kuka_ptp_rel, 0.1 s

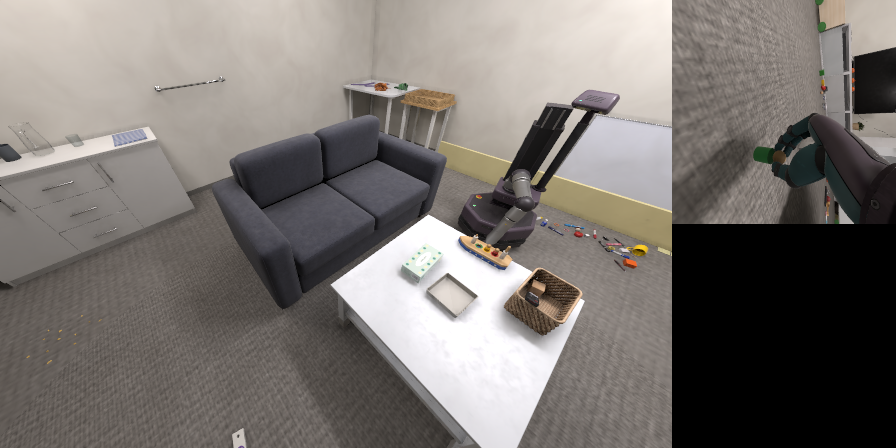R joints -12 91 -17 71 -66 -54 -18, 618 130 86, 57 9 -82, -15 99 0, 14, tips 16 30 124, 24 59 126, 7 58 125, -10 42 56, -22 42 51. Torso joints 175. Base. Camera 2005 -128 1475, -57 -48 -67, -62 78 -3

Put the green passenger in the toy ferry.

PTP_REL {A1 -0.09, A2 -3.70, A3 0.10, A4 3.99, A5 2.20, A6 1.11, A7 0.14}
GRIP(0.5)
